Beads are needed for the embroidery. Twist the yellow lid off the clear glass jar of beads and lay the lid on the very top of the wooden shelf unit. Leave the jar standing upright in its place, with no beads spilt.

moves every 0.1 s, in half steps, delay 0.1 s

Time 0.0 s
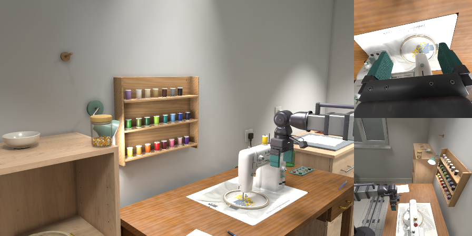C509 R607599559500600500427500432094e626551542

hold
R500496500
R500488500e500488500
R500478500e500478500
R500466500e500466500
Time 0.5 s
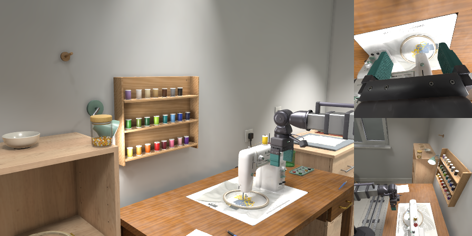C509 R607598559500600500427500432094e626550542

R500456500e500458500
R500446500e500454500
R500440500e500452500
R500442500e500454500
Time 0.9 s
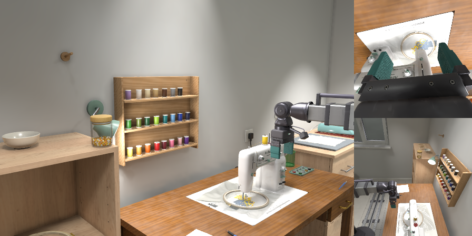C509 R607590559500600500427500432094e626541542

R500440500e500454500
R500442500e500454500
R500438500e500454500
R500440500e500454500
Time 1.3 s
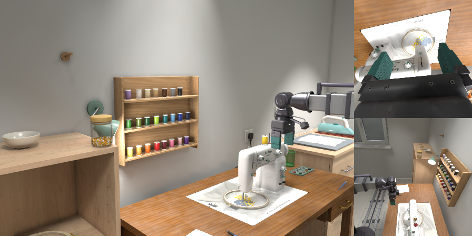C509 R607579559500600500427500432094e626532542

R500440500e500454500
R500442500e500454500
R500440500e500454500
R500440500e500454500
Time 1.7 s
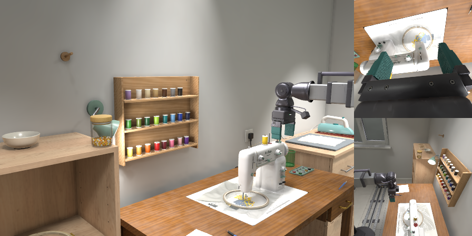C509 R607569559500600500427500432094e626521542

R500440500e500454500
R500440500e500454500
R500442500e500454500
R500442500e500454500
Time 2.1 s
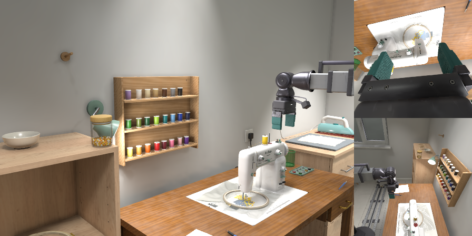C509 R607559559500600500427500432094e626511542

R500446500e500454500
R500456500e500456500
R500470500e500470500
R500486500e500486500
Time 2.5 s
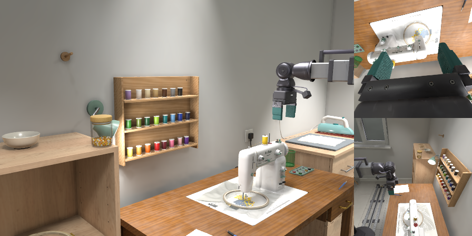C509 R607550559500600500427500432094e626502542

hold
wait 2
B500504500
B500511500
B500521500
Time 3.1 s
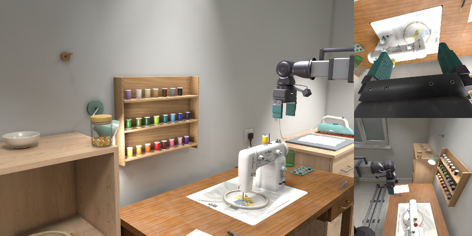C509 R607549558500600500427500432094e625500542

B499532500
B499541500
B500549500
B500555500
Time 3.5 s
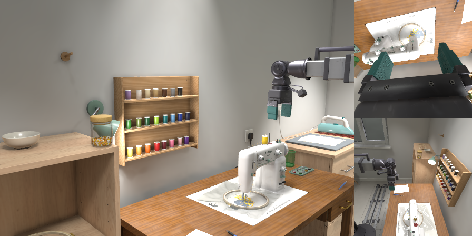C509 R600549552500600500427500432094e617500533

B499561500
B499565501
B499568501
B499570500
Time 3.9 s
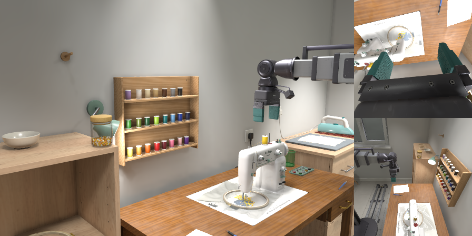C509 R579549532500600500427500432094e598500516

B499571500
B499569500
B499567500
B500562500
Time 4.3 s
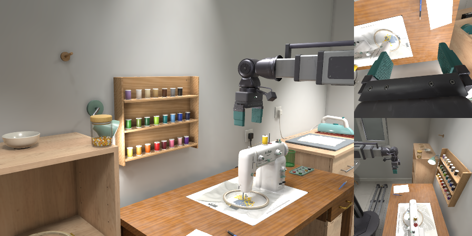C509 R557549511500600500427500432094e576500495

B500557501
B499550501
B499543500
B500535500
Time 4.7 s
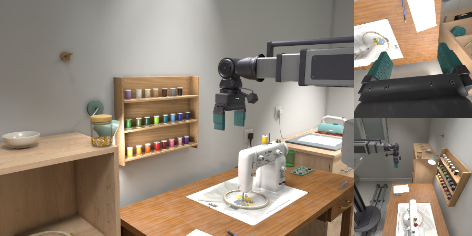C509 R539549494500600500427500432094e558500478

B500526500
B500516500
B500507500
hold
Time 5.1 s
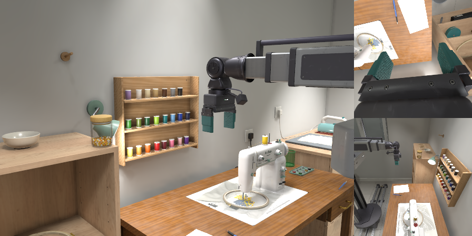C509 R531549486500600500427500432094e550500470

hold
hold
hold
R486500501504498502500
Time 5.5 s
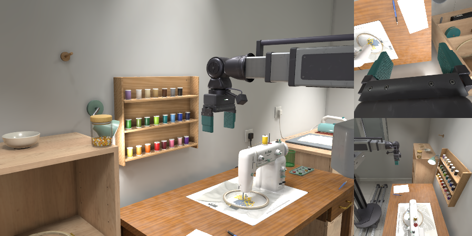C509 R531549486500600500427500432094e550500470

R468500501506496505500
R436500500511494509500
R408498500517492513500
R393496499521492515500
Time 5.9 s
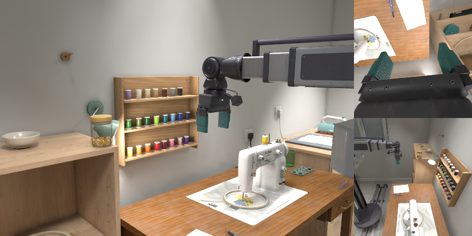C509 R524549486497600504429501430094e545500468

R390492496520492517500
R389490494520490520500
R388488492518490521500
R385488492518490521500
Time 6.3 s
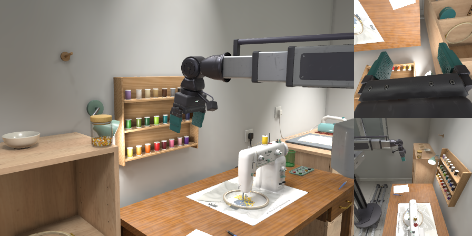C509 R502547485485597518433503426094e530500463

R384486490517490520500
R383484486515490521500
R384480483515492524500
R383478481515492524500
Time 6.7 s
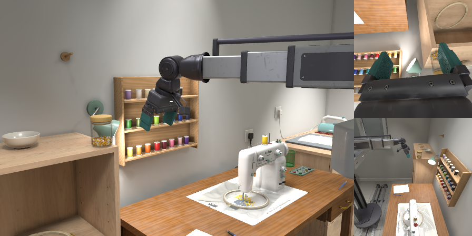C509 R478545482470591527438503422094e515500458

R388478482514492522500
R412482485510492517500
R445486488507494512500
R475492493
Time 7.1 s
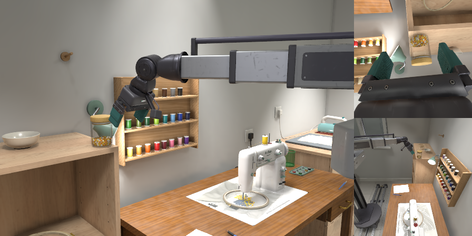C509 R456541479456583533442501419094e501500454

hold
hold
hold
hold
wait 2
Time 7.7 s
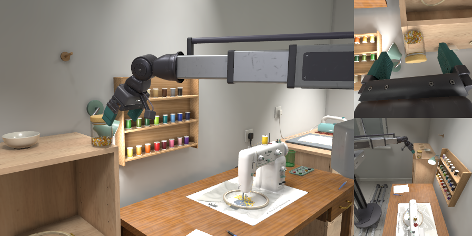C509 R453540478453581534443501418094e499500453

R501498502
hold
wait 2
R489502508498500501492
R479500518
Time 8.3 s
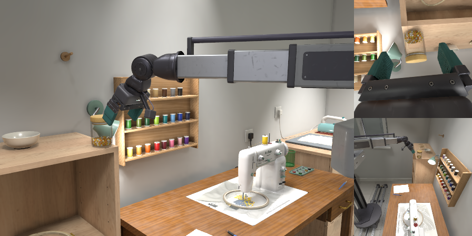C509 R453539478453582533443501418094e499500453

R464500531
R454500539
R445500543
R443500541501502502500
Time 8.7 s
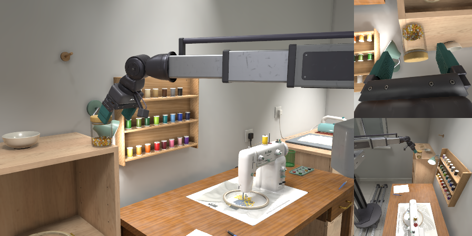C509 R448540482453582533443500418087e493500458

R450500536
R460500529
R473498520
R485500513
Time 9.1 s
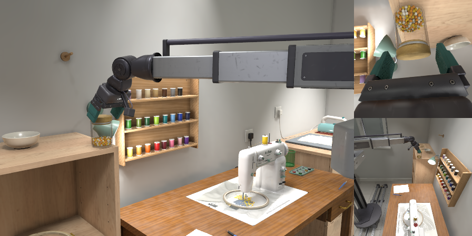C509 R436540491452581534442500419086e482500465

R493500507
hold
R500500500
hold
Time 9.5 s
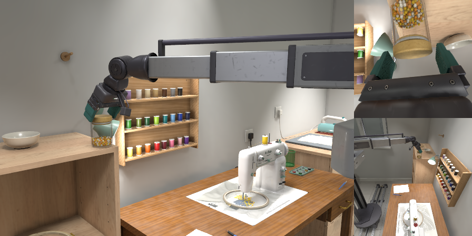C509 R433540493452581534442500419086e480500467

hold
R500500500500500500460
R500500500500500500460
R500500500500500500460
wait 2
R500500500500500500460
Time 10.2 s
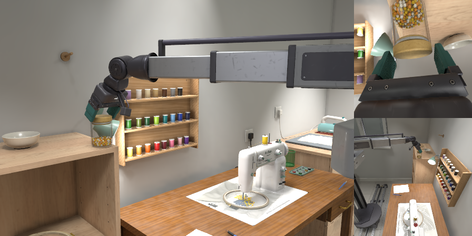C509 R433540493452581534442500419076e480500467

R500500500500500500460
R500500500500500500490
R499498498501476502490
R498496494502436503490
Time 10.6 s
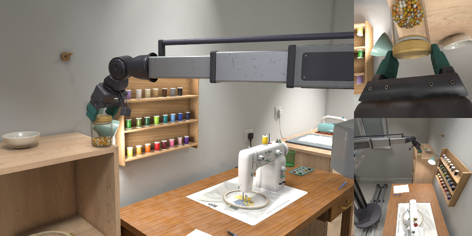C509 R433540493452581533443500418068e480500467

R499494496504428505500
R499496498501456504500
hold
hold
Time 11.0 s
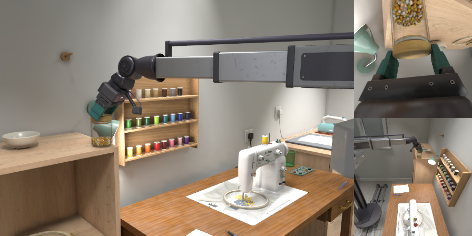C509 R433539492441580514477500403068e484500474

hold
hold
hold
hold
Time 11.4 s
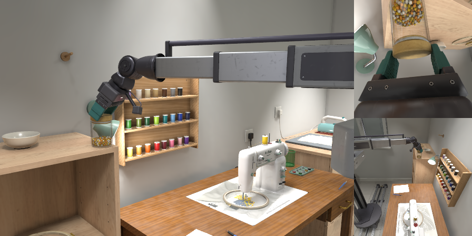C509 R433539492441580514477500403068e485500474

hold
R500496500
R500484500e499484498
R500474500e499474498
R500474500e499474498
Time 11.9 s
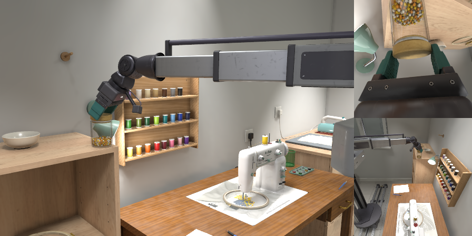C509 R433538492441580514477500403068e485499474

R500486500
hold
hold
hold
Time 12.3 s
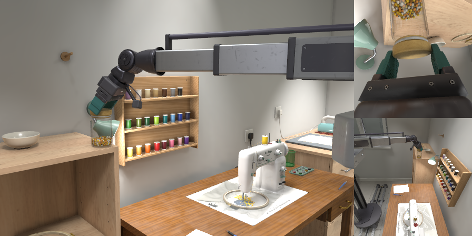C509 R433534492441580514477500403068e485495474

hold
R489500491502504499500
R476502480500508497500
R457504465498512497500
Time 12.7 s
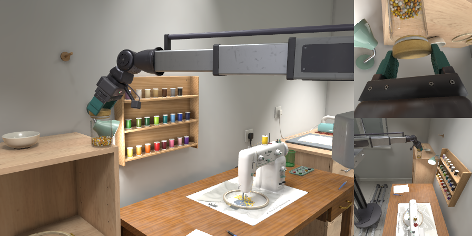C509 R432534491441580515475500403068e484496473

R441504454498516497500
R432504448499520496500
R432502448500522497500
R432500451500522500500
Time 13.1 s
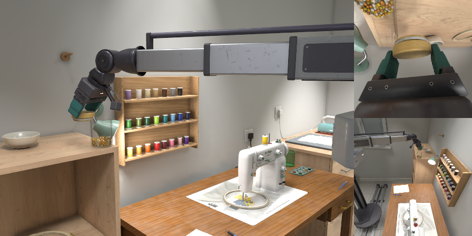C509 R420535481446581521464500407068e472496464

R434498454500520500500
R450498465500514500500
R466498478501510502500
R486500491
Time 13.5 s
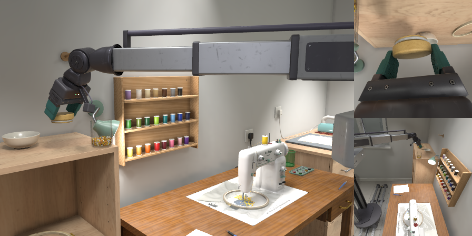C509 R409535473449582528453500412068e458495453

hold
R500500500
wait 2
R500502500
R500514500e500514500
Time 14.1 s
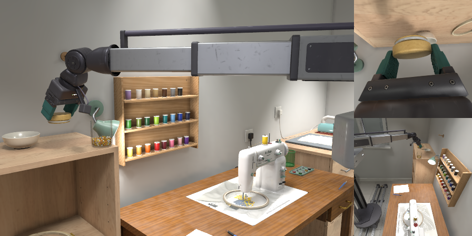C509 R407535472449581529451500413068e456496451

R500532500e500530500
R500548500e498544501
R500558500e495548504
R500562500e492548503
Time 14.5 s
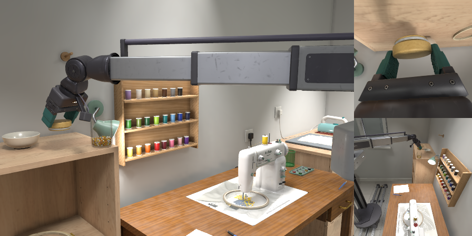C509 R407542472449581529451500413068e456501451

R500558500e497546502
R500554500e498546501
R500554500e500546500
R500548500e502546499
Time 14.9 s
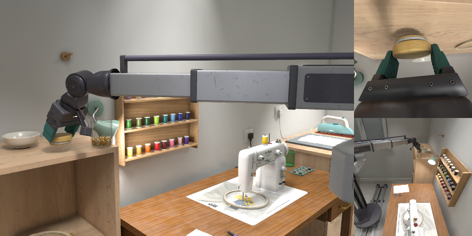C509 R407552472450582528451500413068e455511452

R500536500e503540498
R500518500
hold
R500500500499500498500
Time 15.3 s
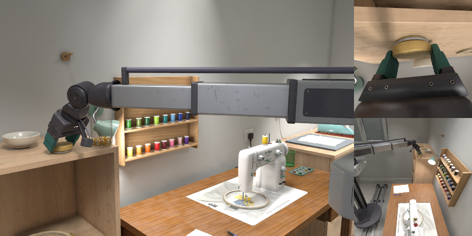C509 R407558472449581529451500413068e456519451

hold
R500500500
R498500501500500500518
hold
R500500500
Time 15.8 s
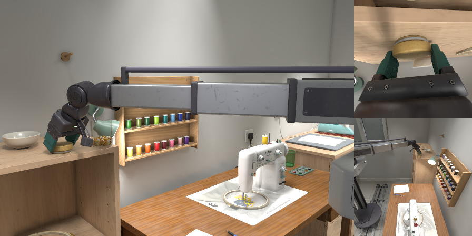C509 R407558472449581529451500413068e456519451

hold
hold
hold
hold
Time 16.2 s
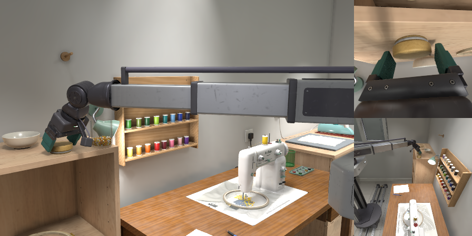C509 R407558472449581529451500413086e456519451

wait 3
R500498500
R500490500e500490500
R500474500e500474500
R500458500e502460499
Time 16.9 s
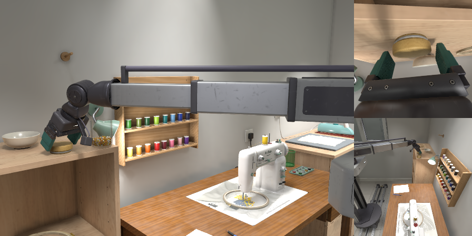C509 R407558472449581529451500413086e456518451

R500444500e503452498
R500438500e506452495
R500442500e505454496
R500444500e502454499
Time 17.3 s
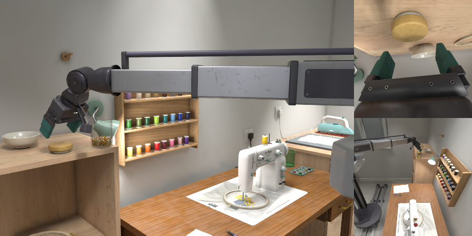C509 R407547472448580530451500413086e456509451

R500450500e498454501
R500464500e494460502
hold
hold
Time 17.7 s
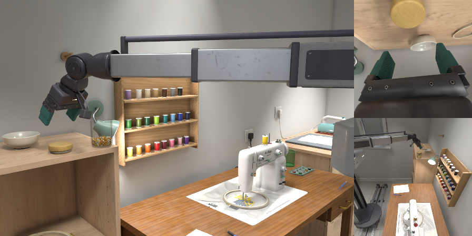C509 R407538472449581529451500413086e456499451

hold
hold
hold
R517500490500500500508
R536500479
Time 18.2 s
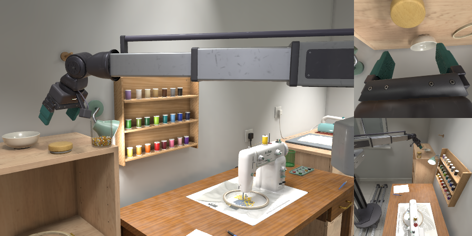C509 R407538472449581529451500413086e456499451

R561498465
R577498456
R585500450
R582500453
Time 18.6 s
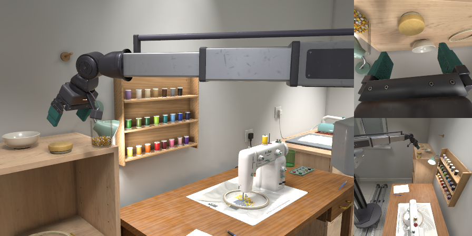C509 R418538466449581529451500413094e467499445

R566500462
R546500474
R521500488
hold
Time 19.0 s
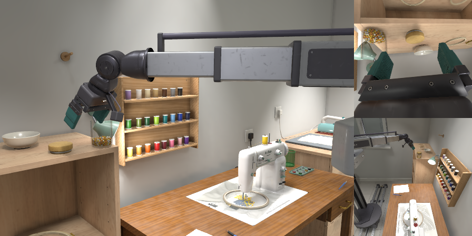C509 R432538458449581529451500413094e482499438

hold
R500500500
hold
hold
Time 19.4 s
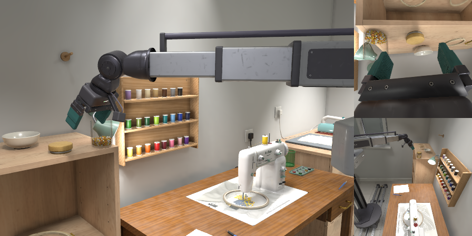C509 R433538457449581529451500413094e482499438

hold
hold
hold
hold
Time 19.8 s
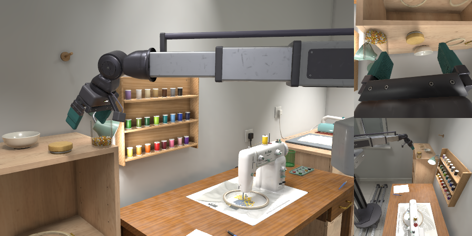C509 R433538457449581529451500413094e482499438

done
